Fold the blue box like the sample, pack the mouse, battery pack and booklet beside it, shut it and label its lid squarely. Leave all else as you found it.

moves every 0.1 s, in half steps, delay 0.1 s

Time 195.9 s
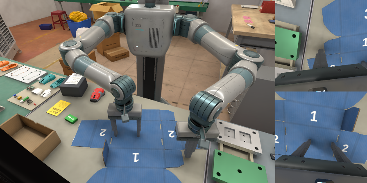C538 R486647354500600500400500503089e424574413 L546645328500600500400500503000e606577389

hold
L498514502
L494528501
L490530503
L484518502
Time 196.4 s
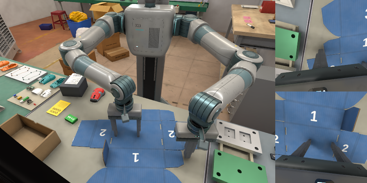C538 R486647354500600500400500503089e424574413 L546647328500600500400500503000e606579389

L486504502
L484502502
L488494502
L490486503
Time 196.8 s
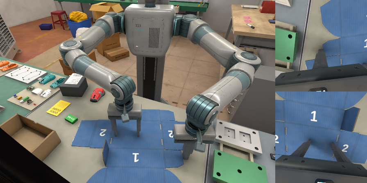C538 R486647354500600500400500503089e424574413 L545648328500600500400500503000e605579389

L488474502
L486464502499500504500
L479456503500500512500
L475452502500500524500
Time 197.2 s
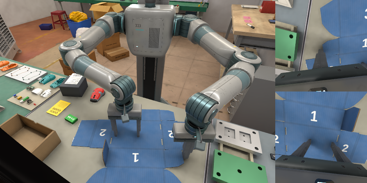C538 R486647354500600500400500503089e424574413 L544644328500600500400500503000e605577389

L465454503501500536500
L455460504502500541500
L445470504501500535500
L433480504500500524500
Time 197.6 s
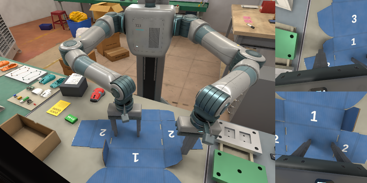C538 R486647354500600500400500503089e424574414 L541637328483598500402483502000e610578390

L423492503501500510500e461502488
R497516504 L421496505500500500500e440496481
L419504504499500492500e424494479
L421516505499500490500e420498480
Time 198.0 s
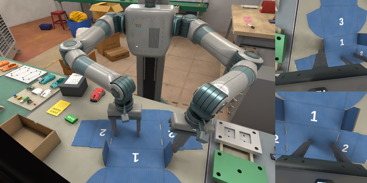C538 R486647354500600500400500503089e424574414 L528635329477597500403477503000e602577388

L429534504499500490500
L443548502499500492500
L459556502499500494500
L475556502501500494500
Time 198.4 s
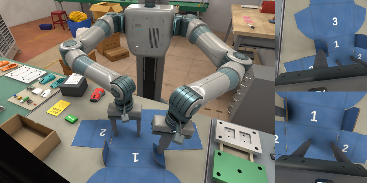C538 R486647354500600500400500503089e425574413 L518640329482598500402482503000e593578386

L488542502
L496516501
R500500502500500500500 L500502500500500500510
L498504502500500500505
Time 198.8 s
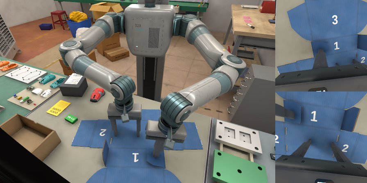C538 R486647354500600500400500503089e425574413 L515646329484599500401484503000e590581386

hold
hold
hold
R500506502 L502478502500500498500
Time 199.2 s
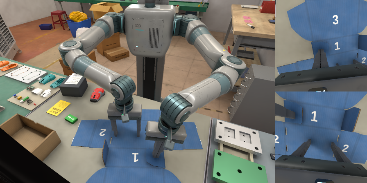C538 R486647354500600500400500503089e425574413 L515646329484599500401484503000e590581386

R500512502 L506458503
L514434502501502496500
L524424501501502496500
L538418500499500494500
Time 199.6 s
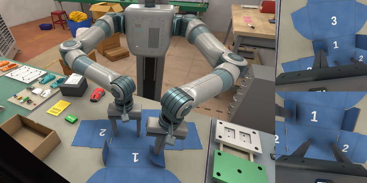C538 R486647354500600500400500503089e425574413 L517638329486599501401486503000e590577385

L552422504499500492500
L557450537499500492500
L558482575501500492500e576492517
L557510605501500492500e592508523
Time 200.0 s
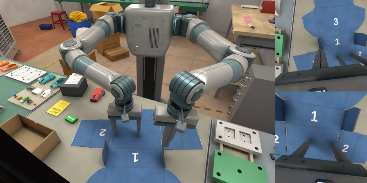C538 R486647354500600500400500503089e425574413 L526628334490599500401490503000e598572387

L555520619501500492500e593508528
L555524623501500492500
L555524623501500492500
L555524623503500492500
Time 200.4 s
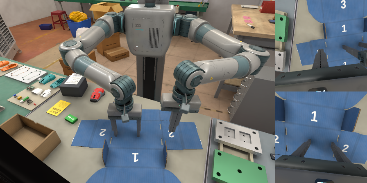C538 R486647354500600500400500503089e425574413 L535631353494600499400494503000e614573392

L553524623503500494500
L553522623503500494500
L551528619503500494500
L542548597503500494500
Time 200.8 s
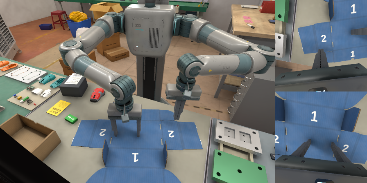C538 R486647354500600500400500503089e425574413 L544635372498600499400498503000e626576398

L528568569503500494500e531532521
L513574538e511532510
L499562518
L491540507
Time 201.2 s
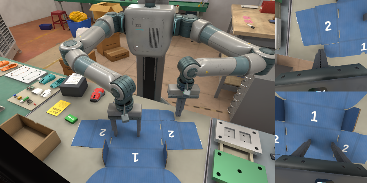C538 R486647354500600500400500503089e425574413 L548646381500600500400500503000e630580400

L484518502
L484504502
L484502502
L488494502
